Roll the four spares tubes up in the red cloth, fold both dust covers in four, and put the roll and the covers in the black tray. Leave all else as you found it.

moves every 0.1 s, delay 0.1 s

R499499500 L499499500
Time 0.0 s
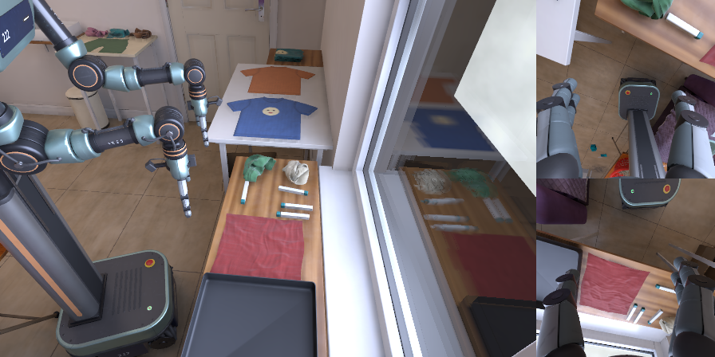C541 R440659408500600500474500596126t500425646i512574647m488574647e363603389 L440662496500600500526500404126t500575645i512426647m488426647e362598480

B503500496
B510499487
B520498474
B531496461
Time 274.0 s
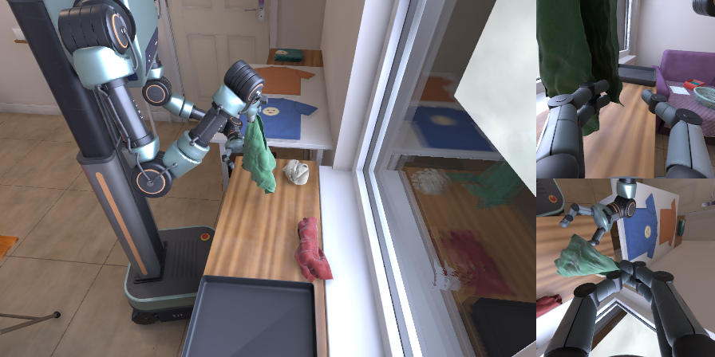C541 R490616455507570572515428568000t500499643i512500646m488504647e429626394 L477674463520504402402500480044t500531646i512470646m488470647e398630518

R499499501 L499499501499499500500t500498500i500501500m500501500
R499499502 L500499501499498500500t500495500i500504500m500505500
R499499504 L501500502500497500500
R499499505 L501499503500496500500t500495500i500504500m500505500
R499499505 L501499503500496500500t500495500i500504500m500505500
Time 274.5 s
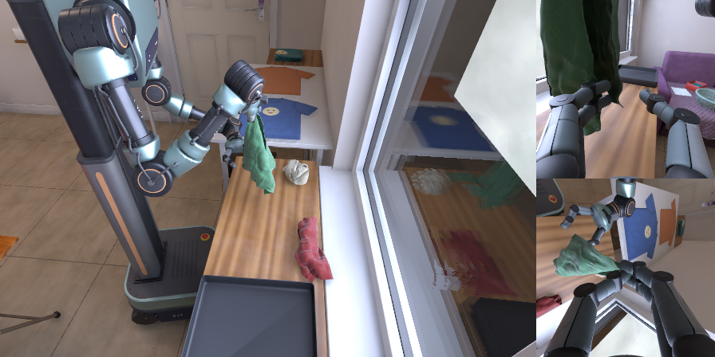C541 R491616456507570572515428568000t500499643i512500646m488504647e429627397 L478674464524503403403500476035t500526645i512473646m488475646e396630518

R499499505 L501500503500496500500i500504500
R499499505 L502500503500495500500i500504500
R499499505 L502499503500495500500t500498499i500501500
R499499505 L502499502500496500500t500493498i500504499m500505499
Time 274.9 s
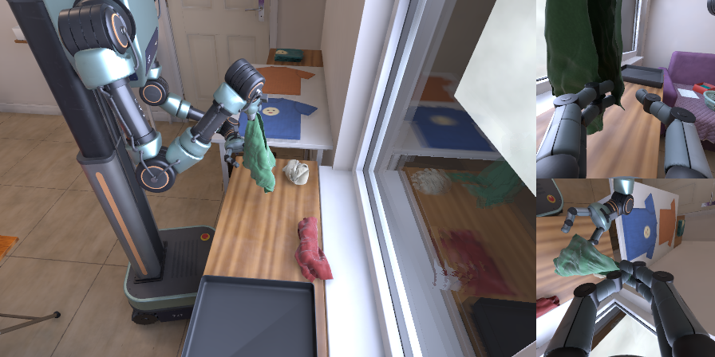C541 R491616458507570572515428568000t500499643i512500646m488504647e429628402 L479674465530504405405500470028t500522645i512477646m488478646e394630518

R499499505 L501500502500496500500t500499500i500501500m500501500
R500499505 L501500502500496500500t500496499i500503499m500503499
R499499505 L501499503500496500500t500503501i500500501m500498501
R499499504 L501499502500496499500t500503501
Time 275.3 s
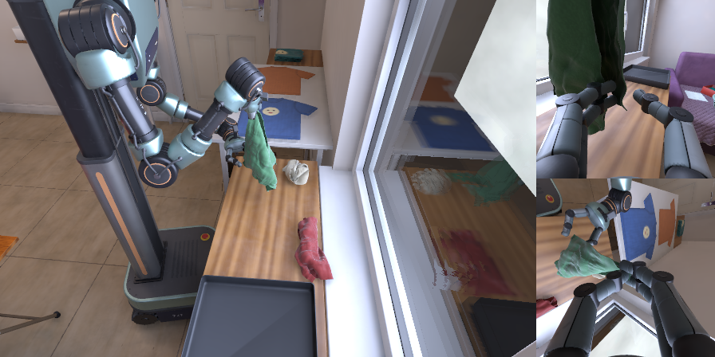C541 R491616460507570572515428568000t500499643i512500646m488504647e429628407 L480675466536504407407500464022t500519644i512479646m488481646e392629517

hold
R499499501 L500499501500499500500m500499500
hold
hold
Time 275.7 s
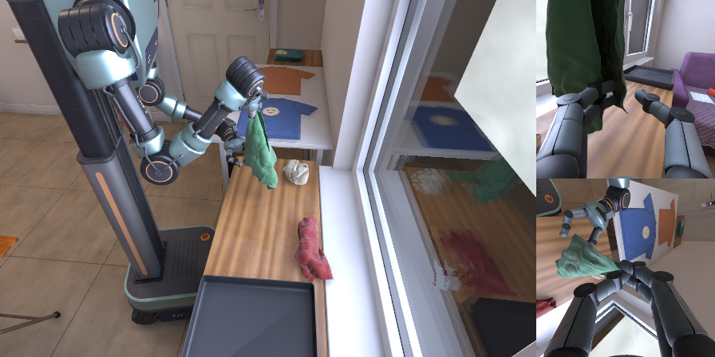C541 R491616461507570572515428568000t500499643i512500646m488504647e429629408 L481675467539504408408500461026t500522645i512479647m488479647e391629517

hold
hold
hold
R499499501
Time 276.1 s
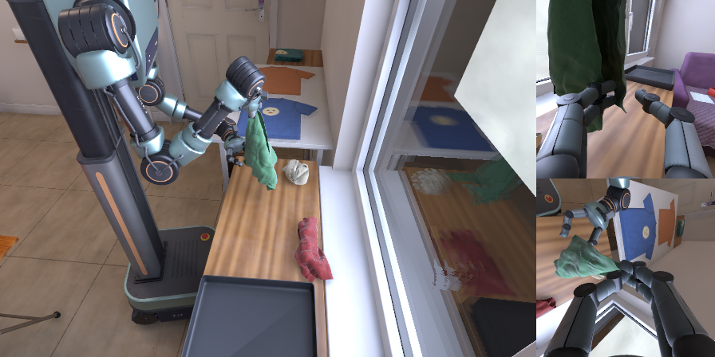C541 R491616461507570572515428568000t500499643i512500646m488504647e429629408 L481675467538504408408500461026t500522645i512479647m488479647e391629517

hold
hold
R498499500
hold
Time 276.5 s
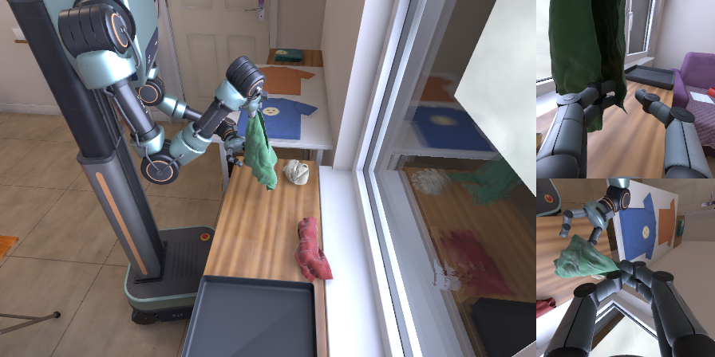C541 R491616461507570572515428568000t500499643i512500646m488504647e429629409 L481675467538504408408500462026t500522645i512479647m488479647e391629517

hold
hold
hold
hold
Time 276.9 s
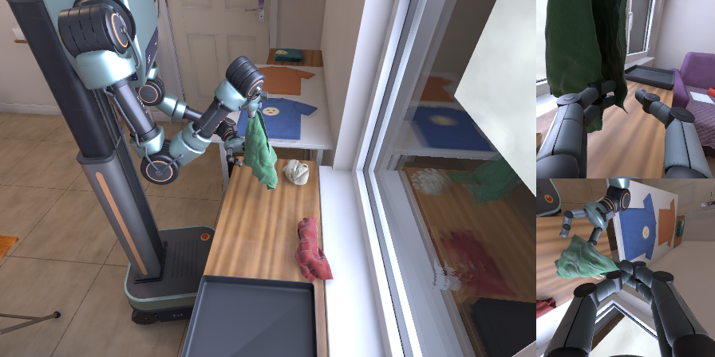C541 R491616461507570572515428568000t500499643i512500646m488504647e429629409 L481675467538504408408500462026t500522645i512479647m488479647e391629517

hold
hold
hold
hold
